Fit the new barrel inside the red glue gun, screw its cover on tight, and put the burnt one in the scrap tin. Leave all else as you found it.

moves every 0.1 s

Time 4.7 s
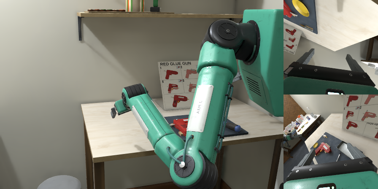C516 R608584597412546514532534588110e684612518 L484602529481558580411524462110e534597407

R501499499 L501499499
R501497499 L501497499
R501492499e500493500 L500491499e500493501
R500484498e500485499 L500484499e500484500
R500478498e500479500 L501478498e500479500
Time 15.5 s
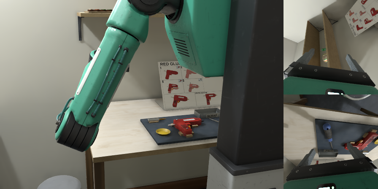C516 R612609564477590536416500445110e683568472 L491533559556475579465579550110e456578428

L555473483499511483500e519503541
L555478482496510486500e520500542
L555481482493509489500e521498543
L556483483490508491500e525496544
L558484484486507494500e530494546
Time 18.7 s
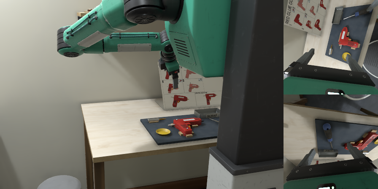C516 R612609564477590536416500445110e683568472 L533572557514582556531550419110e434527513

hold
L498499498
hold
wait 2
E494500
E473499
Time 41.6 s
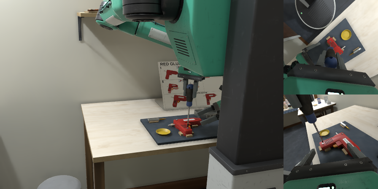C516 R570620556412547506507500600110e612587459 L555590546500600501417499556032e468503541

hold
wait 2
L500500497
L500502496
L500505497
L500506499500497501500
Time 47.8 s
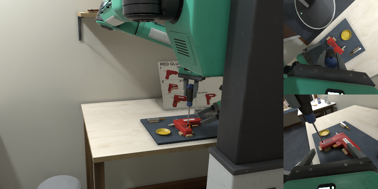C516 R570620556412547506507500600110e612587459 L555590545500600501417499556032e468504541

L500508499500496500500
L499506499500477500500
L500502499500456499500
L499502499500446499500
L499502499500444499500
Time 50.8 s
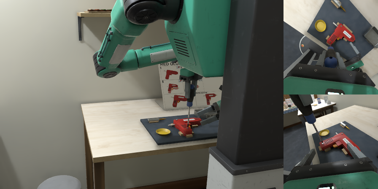C516 R570620556412547506507500600110e612588459 L555590546501600501579499561032e466547522

L500498499500554501500
L500499499499554501500
L499499499499555501500
L499499499499556501500e498475513
L500498499500556501500
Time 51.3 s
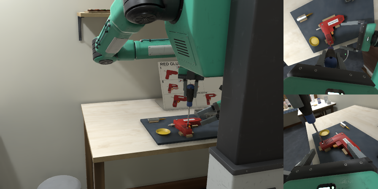C516 R570620556412547506507500600110e612588459 L555590545501600499593499464032e463535529

L500498499500555501500e500484508
L500499498500554501500
L500499499500555501500
L500499499499555501500
L499499499499555501500
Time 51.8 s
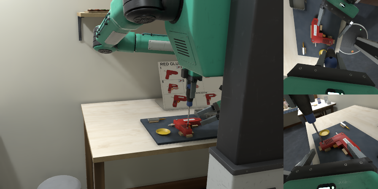C516 R570620556412547506507500600110e612587459 L555590545500600499516499401032e464525534

L499499499500554501500
L500499499500555501500
L500498498500555501500
L500498499500555501500
L499499499500555501500
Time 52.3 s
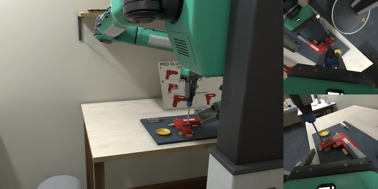C516 R570620556412547506507500600110e612587459 L555590545498600500423499436032e465516538

L500499499499554501500
L500499499499555501500
L500499499500555501500e503482505
L500498499500553500500
L500498499499541500500
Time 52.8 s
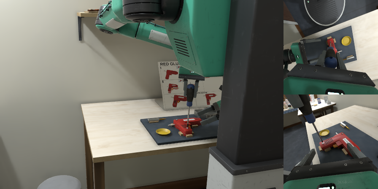C516 R570620556412547506507500600110e612587459 L555590545499600501403498523032e467506540

L499499499500528500500
L500499499500515500500
hold
hold
hold
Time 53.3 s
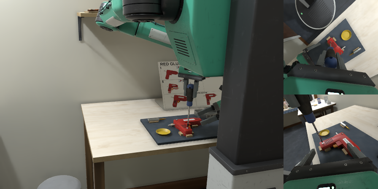C516 R570620556412547506507500600110e612587459 L555590545500600501417499556032e468504541

L499505499
L499509499501497500500
L500506499501478500500
L500502499500456499500e498512497
L500502499500446499500
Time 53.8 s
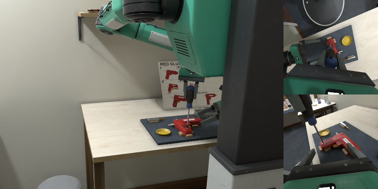C516 R570620556412547506507500600110e612587459 L555592545499600501401499516032e467508540

L500502499500444499500
L499502499501444499500
L499502499501444498500
L499502499500444499500
L500502499500444499500e497519493
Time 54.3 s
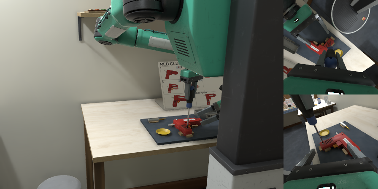C516 R570620556412547506507500600110e612587459 L555592546499600499436499424032e465518537

L500502499500444499500
L500502498500444499500
L500502498501444499500
L500502498500445498500e497521490
L500502499500444498500
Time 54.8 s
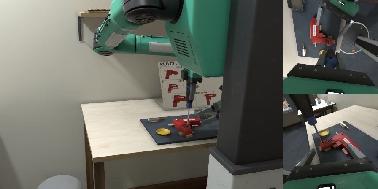C516 R570620556412547506507500600110e612588459 L555592545499600499533499406032e464528533

L500502499500443498500
L500503499500444498500
L501503499500445498500e500522487
L501503499500444498500
L501503499500444498500
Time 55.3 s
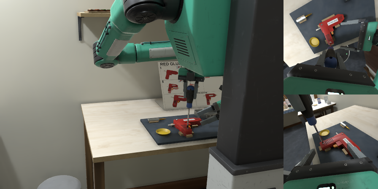C516 R570620556412547506507500600110e612587459 L555592546500600499598500481032e465540526

L500503499501444498500
L500503499501444498500e503525484
L500502499501444498500
L501502500501446498500
L500503500501453498500e503514489
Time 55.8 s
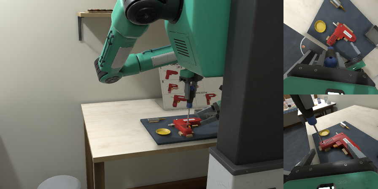C516 R570620556412547506507500600110e612588459 L555592546500600500574500567032e468553518

L500502499501463498500e498502497
L500497499500482498500
L501493499500504499500
L501493499500528500500
L500496499500546501500e493476516
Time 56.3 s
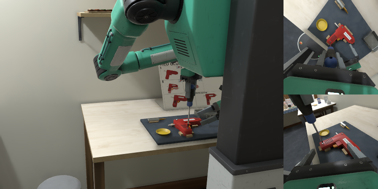C516 R570620556412547506507500600110e612588459 L555590546501600501572499570032e467551520

L500498498500553501500e492473517
L500499499499555501500
L499499499499555501500
L499499499499555501500
L500499498500556501500
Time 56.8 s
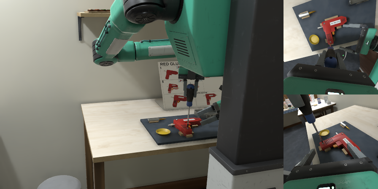C516 R570620556412547506507500600110e612588459 L555590546501600499596499473032e464538527

L500498498500555501500e499476513
L500498499499554501500e500482509
L500499499499555501500
L500499499500556501500
L499499499500555501500
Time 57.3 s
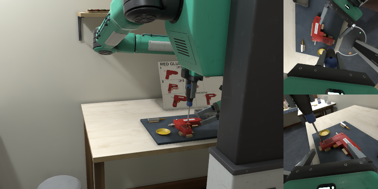C516 R570620556412547506507500600110e612587459 L555590545500600499526499403032e464527533

L499499499500555501500
L500499499499555501500
L500498499499555501500
L500498499500554501500
L500499499500555500500
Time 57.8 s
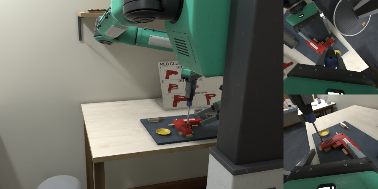C516 R570620556412547506507500600110e612587459 L555590545498600500431499428032e465518537

L500499499500555501500
L499498499500555501500
L500499499499555501500
L500499499499555501500
L500498499500553500500
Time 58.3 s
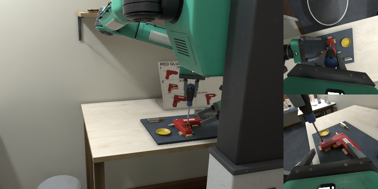C516 R570620556412547506507500600110e612587459 L555590545499600501403499523032e467509540

L500499498500542500500
L500499499500528500500
L500499499500514501500
L499499499500505500500
hold
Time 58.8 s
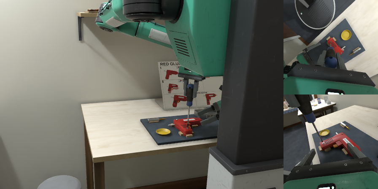C516 R570620556412547506507500600110e612587459 L555590545500600501417499557032e467505541

hold
L500504500
L500508500500496500500
L500506499500477500500e501508499
L500502499501456500500e499510498
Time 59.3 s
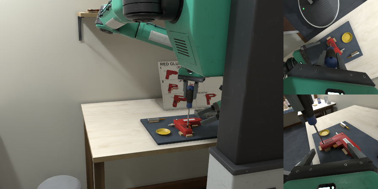C516 R570620556412547506507500600110e612587459 L555591546499600501407499536032e467507540

L500502499501447499500
L499502499501445499500
L499502499500444499500
L500502499500444499500
L500502498501444499500e497518494
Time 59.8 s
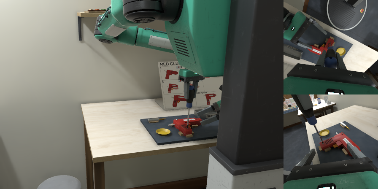C516 R570620556412547506507500600110e612587459 L555591546499600500415499447032e466516537

L500502498501444499500
L500502499500444499500
L500502499500444498500
L500502499500444498500
L500502499500445498500e497520490
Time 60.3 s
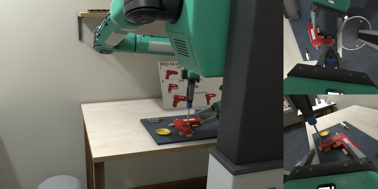C516 R570620556412547506507500600110e612588459 L555591546499600499513499401032e464527533

L500502499500444498500
L500502499500444498500
L501502499501444499500
L501502499501444498500e500523487
L500502499501445498500
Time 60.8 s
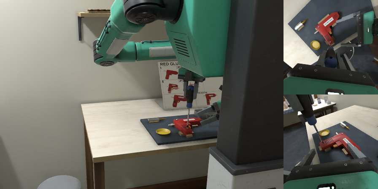C516 R570620556412547506507500600110e612588459 L555591546500600499592500461032e464538528

L500502499501444498500
L500502500501444498500e503525484
L500502500501444498500
L501502500501444498500
L501502499501445498500e506522484
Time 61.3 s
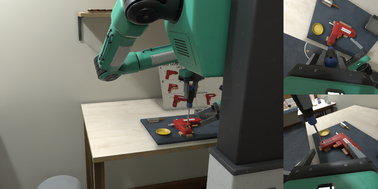C516 R570620556412547506507500600110e612588459 L555591546500600500580500560032e467551520

L500503499501452498500e501508493
L500502500501463498500e499503497
L500497500501483499500
L501493499501505499500
L501493499500528500500
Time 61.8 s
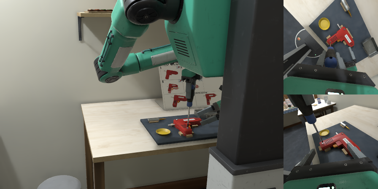C516 R570620556412547506507500600110e612588459 L555590546501600501558499581032e468553518

L500496499500546501500
L499498499499554501500
L500499498499555501500e493474515
L500499498499554501500
L500499499500555501500
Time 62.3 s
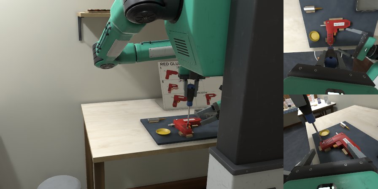C516 R570620556412547506507500600110e612587459 L555590546501600499600499495032e464540526

L500499499500556500500
L500498499499555501500
L499498498499554501500
L500499499500555501500e500484508
L500499499500556501500
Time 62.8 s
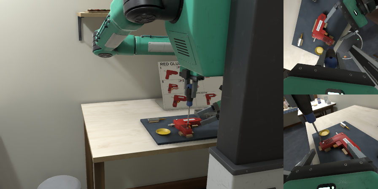C516 R570620556412547506507500600110e612587459 L555590546500600499546499411032e463530531

L500499499500556501500
L499499499500555501500
L499499499500555501500
L500498499499555501500
L500498499499555501500
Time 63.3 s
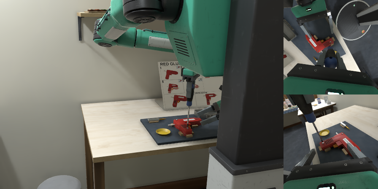C516 R570620556412547506507500600110e612587459 L555589546499600499456499410032e464520536

L500499498500555501500
L500499499500555501500
L500498499500555501500
L499499499500555501500
L500499499500554500500
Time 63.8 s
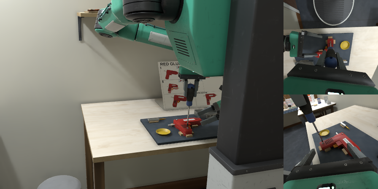C516 R570620556412547506507500600110e612587459 L555590545499600501400499503032e466511539

L500499499499553501500
L500499499499542501500
L500498499500528500500
L500499499500515500500
hold
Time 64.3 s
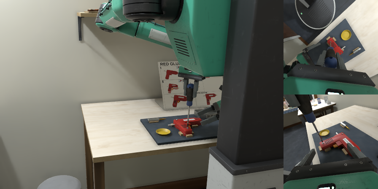C516 R570620556412547506507500600110e612587459 L555589545499600501417499556032e467506541

hold
hold
L499504499e500500500
L499508499500496500500e501503500
L500506499501477500500
L500502499501457499500
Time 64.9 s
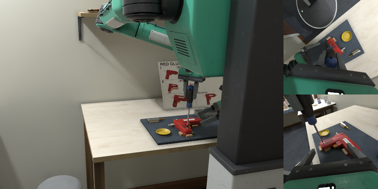C516 R570620556412547506507500600110e612588459 L555591546499600501414499551032e468507540

L499502499501447499500
L499502499500444499500
L500502499500444499500e496518494
L500502499500444499500
L500502499501444499500
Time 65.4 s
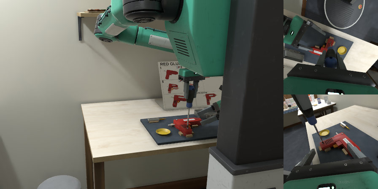C516 R570620556412547506507500600110e612587459 L555591546499600500410499456032e466516537

L500502499501444499500
L499502499500444498500e495521491
L499502499500444498500
L500502499500444499500
L501502499500444499500e498521490
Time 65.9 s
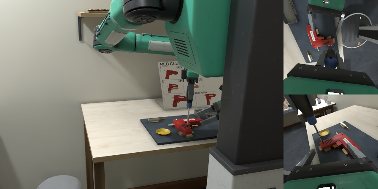C516 R570620556412547506507500600110e612588459 L555591546499600499503499400032e464527533

L500502499501444499500
L500502499501444498500
L500502499501444498500e498523487
L500502499500444498500
L500502499500444498500
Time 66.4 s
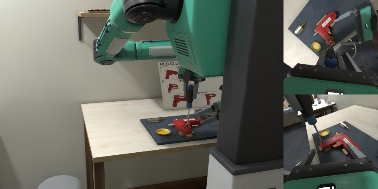C516 R570620556412547506507500600110e612587459 L555591546500600499588500452032e464538527

L500502499501444498500
L501502499501444498500e503524485
L501502500501444498500
L501502500501444498500
L500502500501446498500e503517487
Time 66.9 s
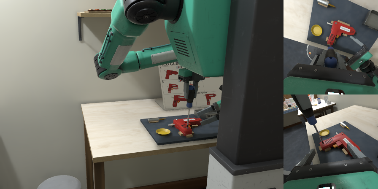C516 R570620556412547506507500600110e612587459 L555591546500600500586500551032e468551519

L500503499501452498500e499507494
L500502500501463498500
L500497499501483499500
L501493499501504499500e494486509
L501493499500528500500e489469520
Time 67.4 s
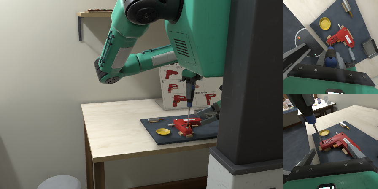C516 R570620556412547506507500600110e612588459 L555590546501600501554499584032e467552519

L500496499499546501500e490469520
L499498499499554501500e492474516
L499498499499555501500
L500498499499555501500
L500499498499555500500
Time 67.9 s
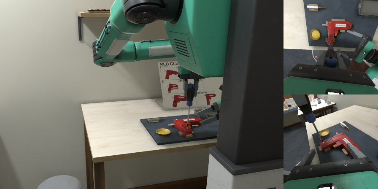C516 R570620556412547506507500600110e612588459 L555589546501600499600499505032e464537528

L500499499500555500500e497476511
L500499499500555501500e499482509
L500499499500555501500
L500499498500554501500
L499498499500555501500
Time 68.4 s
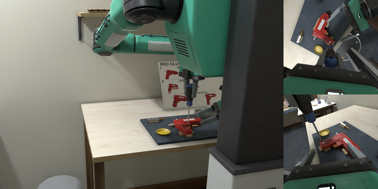C516 R570620556412547506507500600110e612588459 L555589546501600499564499423032e463527533

L499499499500556501500
L500499499499556501500
L500499499499555501500
L500498499500555501500
L500499499500555501500
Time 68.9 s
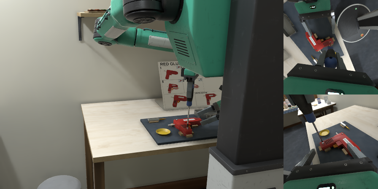C516 R570620556412547506507500600110e612588459 L555589546499600499456499410032e465518537

L500499499500555501500
L500498499500555501500
L499498499500555501500e503482505
L500499499500555501500
L500499499499555500500
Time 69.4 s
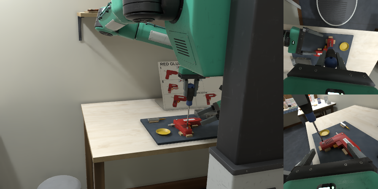C516 R570620556412547506507500600110e612587459 L555589546499600501400499492032e467508540

L500499498499553501500
L500498499500542501500
L500499499500529500500
L500499499500515500500
L499499499
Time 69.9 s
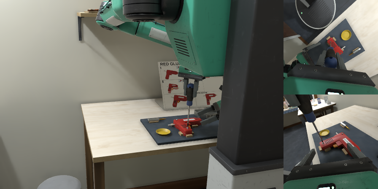C516 R570620556412547506507500600110e612587459 L555589546499600501417499556032e468504541

hold
hold
L500504499500500500500
L500509499500497500500e501504500
L500507498500477499500e498509498
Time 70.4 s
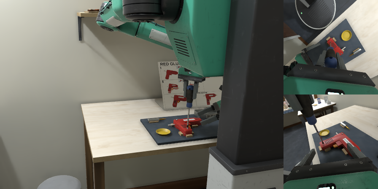C516 R570620556412547506507500600110e612587459 L555591546499600500414499551032e468504541

L500502499501456499500e497512497
L499502499501447499500
L499502499500444499500
L499502499500444499500
L500502499500444499500
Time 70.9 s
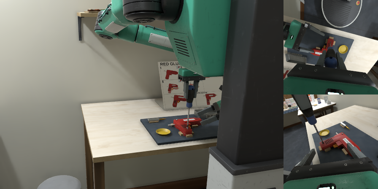C516 R570620556412547506507500600110e612587459 L555591546499600500406499466032e466512539

L500502499501444499500e496518494
L500502499501444499500
L500502499500444499500
L499502499500445498500
L499502499501445498500e495519491
